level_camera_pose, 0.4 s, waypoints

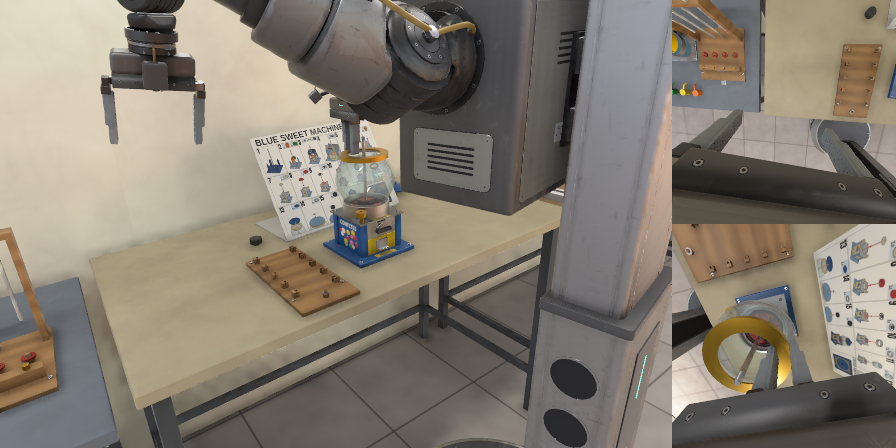R 23 245 1093, 0 100 1, -54 -1 84, 17. L -284 115 695, -19 98 8, 91 14 39, 110. Base. Camera 497, -2 37 93, 100 7 0
R506561523500600501446499584017 L429529424481598508591514539110 B500500500

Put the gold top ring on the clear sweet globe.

R506561523500600501446499584027
